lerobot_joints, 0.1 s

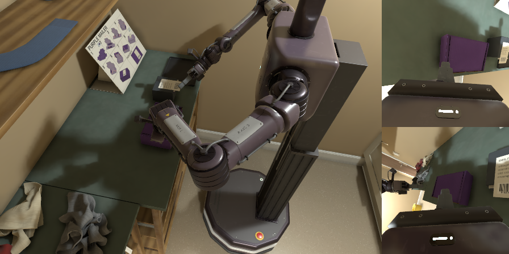R joints 39 80 -80 121 0 2 107, 460 -150 974, 57 69 -46, 29 -68 -67, 0. L joints 79 55 -98 109 -48 -9 139, 496 130 938, 27 -37 -89, -3 -93 38, 0. Torso joints 802. Base. Camera 248 834 1823, 10 -65 -75, -98 -20 4
{"right_j1.pos": 39.3, "right_j2.pos": 79.5, "right_j3.pos": -79.7, "right_j4.pos": 121.4, "right_j5.pos": 0.1, "right_j6.pos": 1.8, "right_j7.pos": 107.5, "right_grip.pos": 0, "left_j1.pos": 78.9, "left_j2.pos": 55.0, "left_j3.pos": -98.2, "left_j4.pos": 108.6, "left_j5.pos": -47.8, "left_j6.pos": -9.5, "left_j7.pos": 138.8, "left_grip.pos": 0, "t1.pos": 802.1, "forward.pos": 0.0, "left.pos": 0.0, "turn_left.pos": 0.0}

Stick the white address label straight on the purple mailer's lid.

{"right_j1.pos": 32.9, "right_j2.pos": 85.2, "right_j3.pos": -80.8, "right_j4.pos": 126.3, "right_j5.pos": 13.7, "right_j6.pos": -4.3, "right_j7.pos": 121.7, "right_grip.pos": 22, "left_j1.pos": 78.9, "left_j2.pos": 55.0, "left_j3.pos": -98.2, "left_j4.pos": 108.6, "left_j5.pos": -47.7, "left_j6.pos": -9.5, "left_j7.pos": 138.8, "left_grip.pos": 0, "t1.pos": 802.1, "forward.pos": 0.2, "left.pos": -0.2, "turn_left.pos": 0.0}
